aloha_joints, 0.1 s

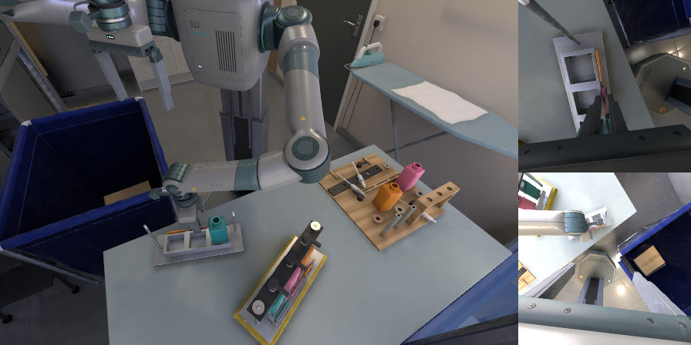R joints 106 25 -79 121 -68 98 -81, 439 -57 471, 0 0 -100, 0 -100 0, 128. L joints 71 23 -101 99 69 -75 18, 541 60 57, 0 0 -100, -89 -46 0, 16. Torso joints 859. Base. Camera 865 381 789, -64 -20 -74, -30 95 1
[1.238, 0.394, -1.762, 1.721, 1.207, -1.309, 0.314, 0.12, 1.857, 0.430, -1.370, 2.104, -1.183, 1.706, -1.416, 1.00, 0.859, 0.000, 0.000, 0.000]

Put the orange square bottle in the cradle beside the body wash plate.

[1.276, 0.408, -1.748, 1.765, 1.240, -1.339, 0.329, 0.12, 1.856, 0.430, -1.371, 2.105, -1.184, 1.705, -1.415, 1.00, 0.860, 0.000, 0.000, 0.000]
